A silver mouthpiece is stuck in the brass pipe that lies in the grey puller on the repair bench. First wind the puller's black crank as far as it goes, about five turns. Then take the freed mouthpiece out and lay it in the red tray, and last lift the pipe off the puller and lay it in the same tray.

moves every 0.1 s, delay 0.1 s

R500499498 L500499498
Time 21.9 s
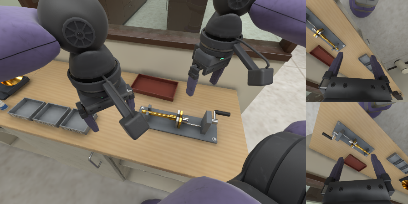C550 R534559312500600500415500448068e584525291 L484561289500600500415500448068e438522259

R500501498 L500502498
R500507498e498511503 L499507498e501514503
R499515498e497521504 L499514498e501525504
R499520499e497527504 L500521499e501530504
R499524499e498529503 L500525499e501532504
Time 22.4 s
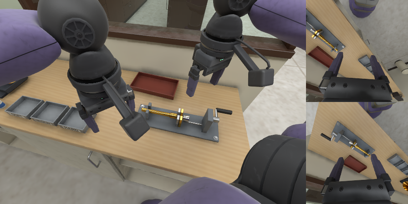C550 R535559312500600500415500448068e584525291 L485561289500600500415500448068e438523260

R500528498e499529502 L500528498e500534504
R500526498e499526502 L499526498e500531503
R500522498e499524502 L499522498e500527503
R500520498e498524503 L500521498e501526503
R500521498e498524503 L500521498e501526504
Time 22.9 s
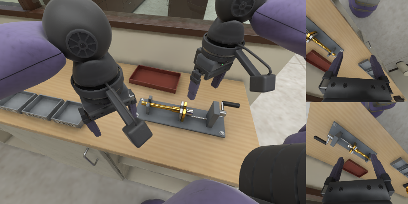C550 R536560310500600500415500448068e585528290 L485562288500600500415500448068e439527260

R499521498e498524503 L500521498e501527503
R499519498e498524503 L500519498e501526504
R500515498e497523504 L499515498e501523504
R500508498e497516504 L500508498e503516502
hold
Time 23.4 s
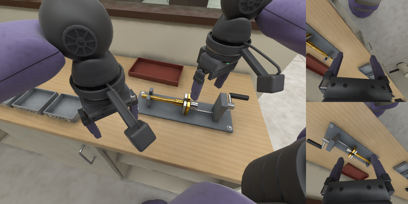C550 R537559309500600500415500448068e586529289 L486560286500600500415500448068e440529260

hold
hold
hold
hold
R509501502501496500467
R520503506502491501500
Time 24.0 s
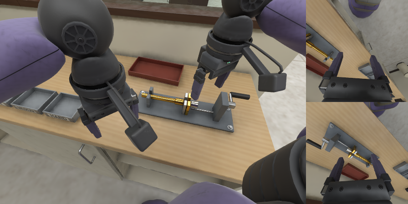C550 R536558309500600500415500448068e585530290 L487560286500600500415500448068e440530260

R529505510502487502500
R533506512502485503500
R535507513502484503500e513494474
R536507514502483502500e510495479
R536506514503483502500
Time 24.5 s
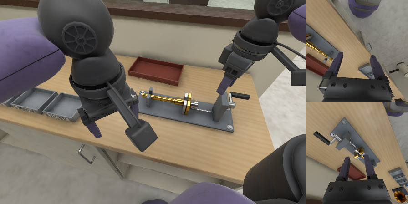C550 R552562315495600502430498429035e594530277 L487560286500600500415500448068e440530260

R536506514503483502500
R536506513503483502500
R536507513503484502500
R536507513502484502500
R533506512502484502500
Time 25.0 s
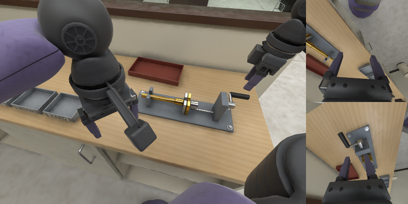C550 R573566324489599504457499410035e596529269 L486560286500600500415500448068e439530260

R526504509502488502500
R518503506502492501500
R509501503501495500500
R503500501
hold
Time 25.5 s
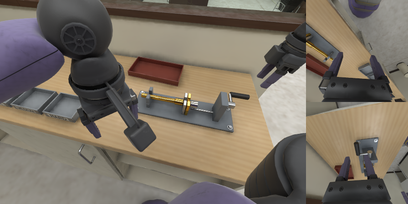C550 R585568329485599504476500403035e596529271 L486560286500600500415500448068e439530260

R500499498501500500500
hold
hold
hold
hold
R498499498
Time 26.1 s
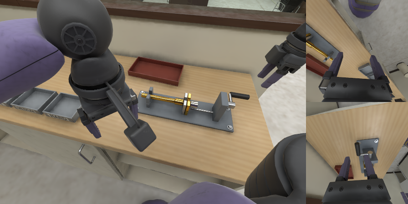C550 R586568329485599504476500403035e596529271 L486560286500600500415500448068e439530260

hold
hold
hold
R497511498
R495524499
R494529499
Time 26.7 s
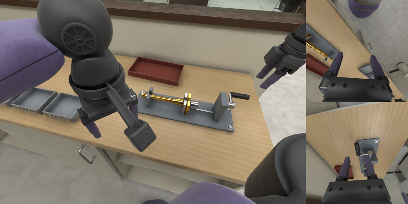C550 R585571329485599504476500403035e596529271 L486560286500600500415500448068e439530260

R494530499
R495526499
R496520499
R497516499
R497513499
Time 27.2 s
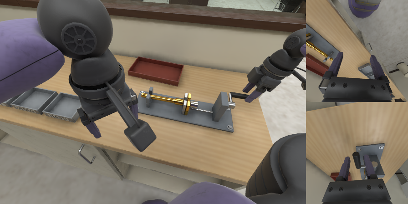C550 R582586330485599504476500403035e596530272 L486560286500600500415500448068e439530260

R498507499
hold
hold
R500499498500500500492
hold
hold
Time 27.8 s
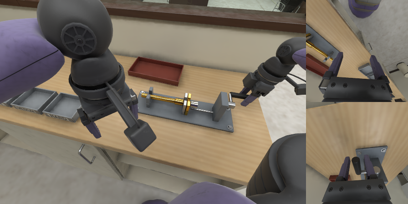C550 R582590330485599504476500403035e595530273 L486560286500600500415500448068e439530260

R499498499500500500492
hold
R499499498500500500492
hold
R499499497 L499499497
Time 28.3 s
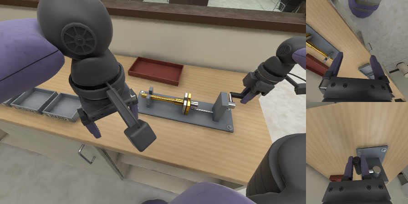C550 R582590330485599504476500403017e595530272 L486560286500600500415500448068e439530260

hold
R499499497500500500493
hold
hold
R499505497
R499512495
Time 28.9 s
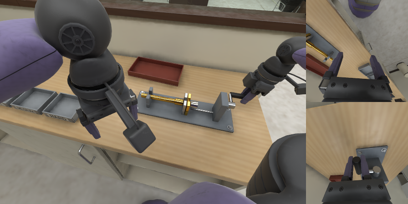C550 R582590330485599504476500403018e595530272 L486560286500600500415500448068e439530260

R498519492
R497522487
R494521478e503503493
R492518470
R491508465
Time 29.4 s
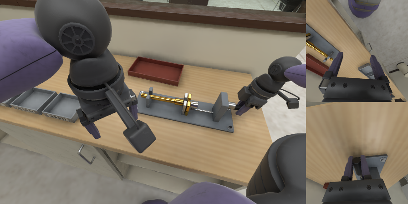C550 R580601323484599504476500403018e595531271 L486560285500600500415500448068e439530259

R491498462
R491487464
R492478469
R494473478500500500500
R497468487
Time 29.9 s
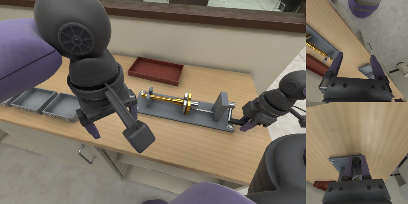C550 R576596307485599504476500403018e598526257 L486560286500600500415500448068e439530260

R499465497e500497491
R502465506e500500502
R504470516e500502513
R506478525
R509488534
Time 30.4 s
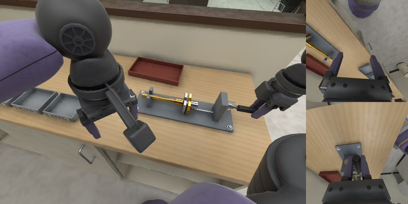C550 R577579311485599502476499403018e599524254 L486560286500600500415500448068e439530261

R510500538
R509512536
R508521530
R506527520
R503532511
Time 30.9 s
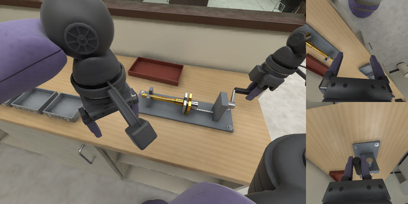C550 R581583328484599503476499403018e596527270 L486561286500600500415500448068e440530261

R500534500
R497533490
R495529479
R492521470
R490510462
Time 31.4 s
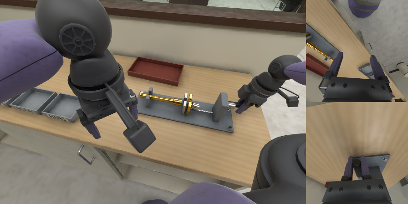C550 R580601324484599504476500403018e595529272 L486561285500600499415500448068e439530259

R490499460
R499497497
hold
hold
hold
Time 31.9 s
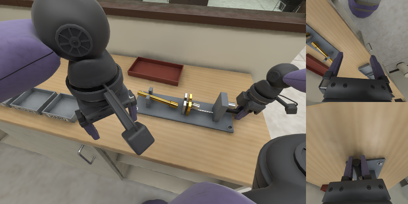C550 R580603322485599504476500403018e595528270 L486560285500600500415500448068e438530259

hold
R499498498
R499499499
R499499497
R497498491
R495498483
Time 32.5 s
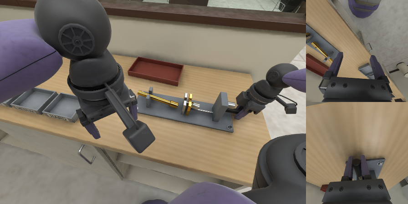C550 R580603322485599504476500403018e595529271 L486561286500600500415500448068e439530260

R493496475
R492492471
R492484469
R493478472
R495472480
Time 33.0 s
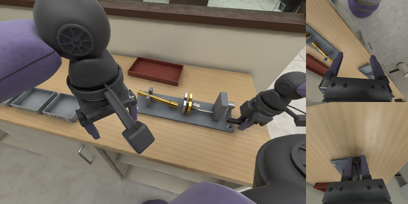C550 R576599309485599504476500403018e597523262 L486560286500600500415500448068e439530260

R497466489
R500465499
R502466508
R505471519
R507479527
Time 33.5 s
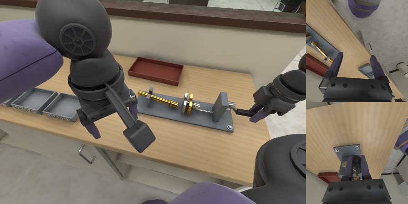C550 R576582308485599503476499403018e597518254 L486560286500600500415500448068e439530260

R509490535
R510503538
R509514536
R508523529
R505529519
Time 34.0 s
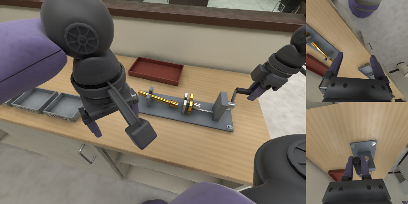C550 R581581326484599502476499403018e596523268 L487561287500600500415500448068e440530261

R502533509
R500534498
R497533488
R494528477
R492519469
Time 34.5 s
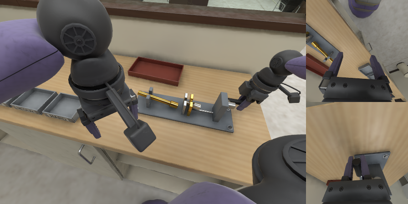C550 R581599327484599504476500403018e594527274 L486561286500600500415500448068e439530260

R490508462
R490497460e505489480
R491484463e504487477
R492477470e502485477
R495472478e500486478
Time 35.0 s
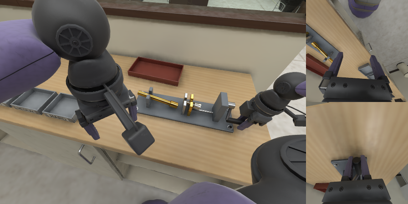C550 R576600309485599504476500403018e596521264 L486560285500600500415500448068e439530260

R497467488
R499465497
R502465506
R504469517
R506477525
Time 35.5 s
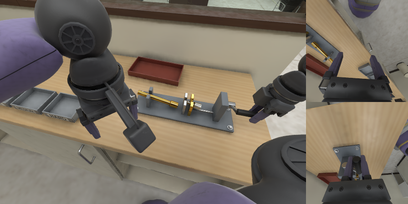C550 R576582308485599503476499403018e596514255 L486560286500600500415500448068e439530260

R508488532
R509499536
R510511536
R508521531
R506528522
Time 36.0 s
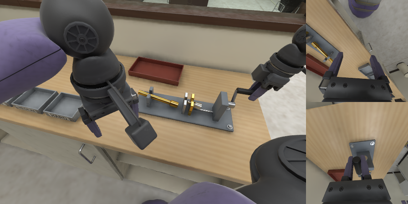C550 R581580326484599503476499403018e596519268 L487560287500600500415500448068e440530261

R503532511
R500534500
R497534491
R495529480
R493522472
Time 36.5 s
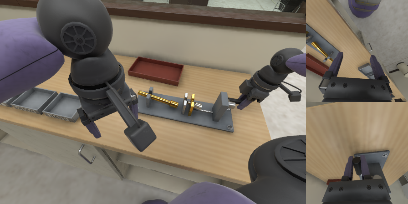C550 R581598328484599504476500403018e594525275 L486560286500600500415500448068e439530260

R491512465
R490501463
R490490462
R491479467
R494473475
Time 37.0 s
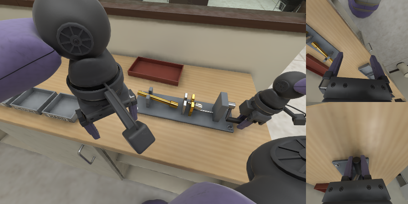C550 R577600310485599504476501403018e595518267 L486560285500600500415500448068e439530260

R496467485
R499464495
R501465504
R504470515
R506477523
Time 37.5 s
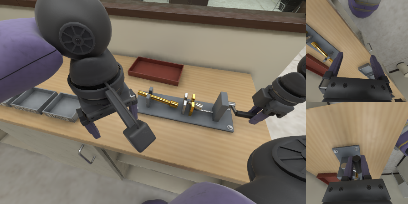C550 R576583307485599503476499403018e594509257 L486560286500600500415500448068e439530260

R507487527
R507496525
R504500515
hold
hold
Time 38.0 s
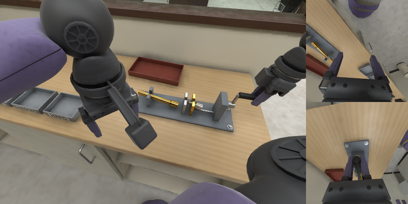C550 R579577318485599503476500403017e595512263 L487560287500600500415500448068e440530261

hold
R501502504
R503503511
R505507519
R506512523
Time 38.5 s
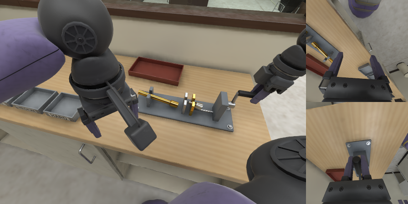C550 R580578321484599503476499403018e595513266 L487560286500600500415500448068e440530261

R506520522
R505527518
R502531509
R500533500
R498532490
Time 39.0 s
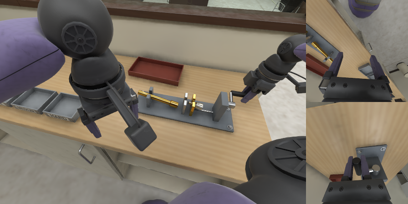C550 R582591330484599504476500403018e593522275 L486560286500600500415500448068e440530261

R495528481
R493521472
R491512465
R490500462
R491491463
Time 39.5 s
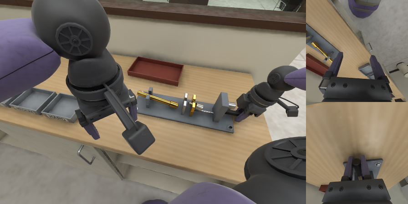C550 R578603318485599504476500403018e593521273 L486560285500600500415500448068e438530259

R499499499
hold
hold
R500499500
hold
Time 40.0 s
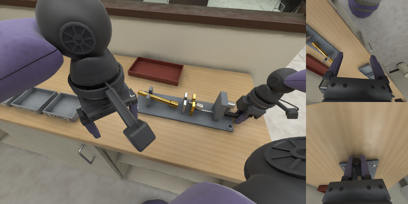C550 R579603319485599504476500403017e594521274 L486560286500600500415500448068e439530261

R499498498
R498497493
R497494486499500500500
R495490478
R493485474
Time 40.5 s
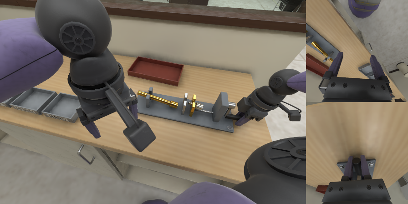C550 R578603314485599503476499403018e593519271 L486560286500600499415500448068e439530259

R494479475 L499499496
R495475480
R497470487
R499468496
R502468505
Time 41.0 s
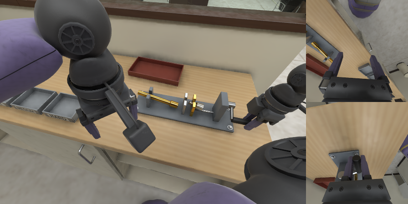C550 R576590306485599503476499403018e593509261 L486560286500600500415500448068e439530260

R504471514
R507477523
R509485531
R510495537
R510506536
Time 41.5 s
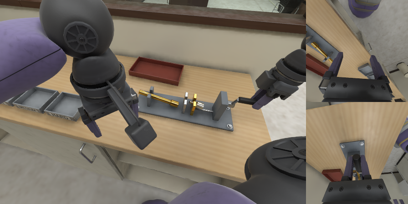C550 R579576317485599502476498403018e593508264 L487560287500600500414500448068e440530262

R509516531
R507520524
R505521516
R503521510
R501518504
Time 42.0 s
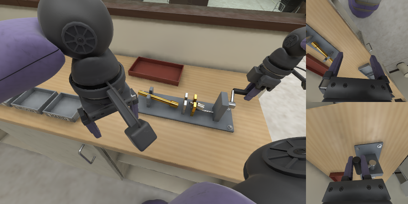C550 R582585329484599502476499403018e593518275 L487560286500600500415500448068e440530261

R501515502
R500512500
R500507499
R500506499
hold
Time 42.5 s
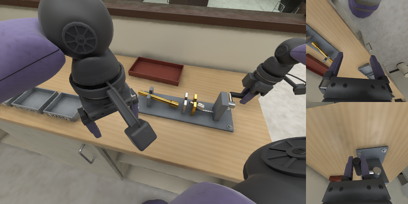C550 R582591331485599504476500403017e593521278 L487560286500600500415500448068e440530261

hold
R500506499500500500518
hold
hold
hold
R499494496
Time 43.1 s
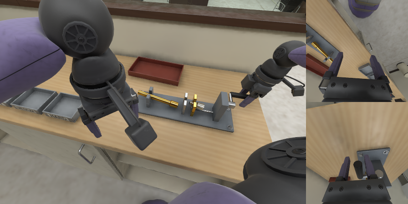C550 R582593330485599503476500403035e592522277 L486560286500600499415500448068e440530260

R500485496
R501476497
R500471498
R496470497499500500509
R483472495
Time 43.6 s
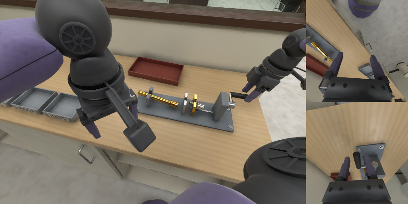C550 R582583330485599504476500403035e592518274 L486560286500600500415500448068e439530260

R469476494
R459483494
R454491494500500500500
R452499494500500499500
R455504494
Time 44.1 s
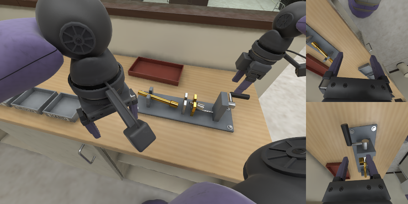C550 R565572328486599503476500403044e592515274 L486560286500600500415500448068e439530260

R465505495
R476504496e496510513
R487503497e497507509
R494501497
hold
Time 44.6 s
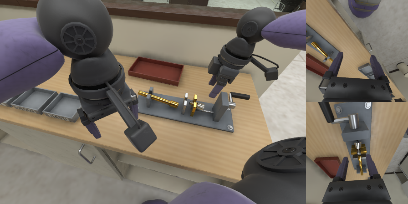C550 R549575326487599503476500403044e590519280 L486560286500600500415500448068e440530260

hold
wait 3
R501499498
hold
hold
R500502498
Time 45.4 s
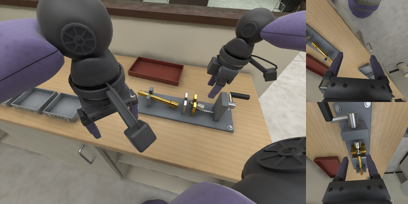C550 R548575326486599503476500403044e590519280 L486560286500600500415500448068e440530260

R498512498500499500500
R497523498
R496530499500498501500
R496532499
R496527499501499500500
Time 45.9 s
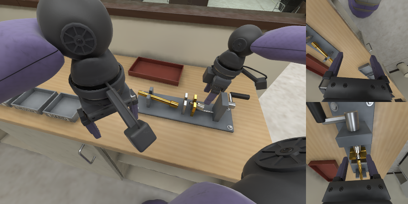C550 R547584326485599502478499402044e589523283 L486560286500600500415500448068e440530260

R497520499501499500500
R498517498
R498514498
R498508499
hold
